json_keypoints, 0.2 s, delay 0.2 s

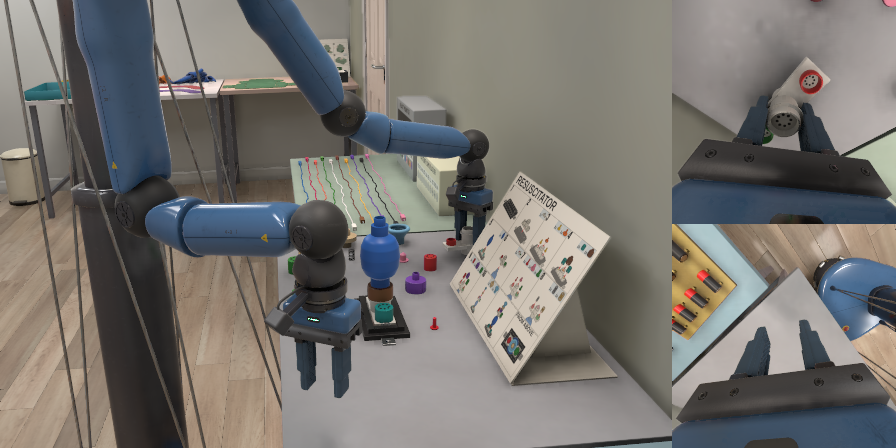R 408 -302 111, 0 0 -100, -99 11 0, 40. L 495 485 48, 0 0 -100, -86 51 0, 41. Base. Camera 698 -1064 623, -31 89 -33, 95 32 -3
{"right": {"points": [408.7, -302.9, 230.6, 438.2, -305.8, 110.6, 378.7, -299.2, 110.7]}, "left": {"points": [494.6, 485.0, 168.2, 468.8, 500.5, 48.2, 521.4, 469.6, 48.3]}, "base": [0.0, 0.0, 0.000]}

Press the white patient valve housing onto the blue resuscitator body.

{"right": {"points": [408.4, -303.3, 230.7, 437.9, -306.2, 110.6, 378.4, -299.5, 110.8]}, "left": {"points": [477.8, 430.3, 203.8, 457.7, 449.0, 83.7, 498.8, 411.8, 83.8]}, "base": [0.0, -0.1, 0.000]}
